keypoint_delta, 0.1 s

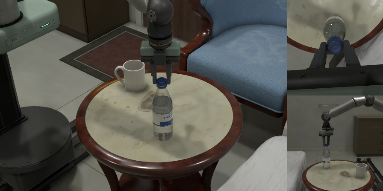R 21 777 1188, 1 100 0, 99 -1 -11, 30. Camera 1545, -2 57 82, 100 4 0

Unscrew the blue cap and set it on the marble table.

R501507501508500480485501519
